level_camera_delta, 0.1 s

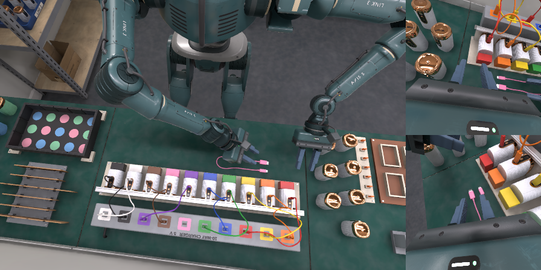R 175 761 194, 73 64 -24, -31 1 -95, 30. L 339 735 155, -11 62 -78, -99 -1 14, 34. Base. Camera 825, -1 94 34, 100 1 0

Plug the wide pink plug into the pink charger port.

R500503499499500500500 L507502499501498500500 B500500500
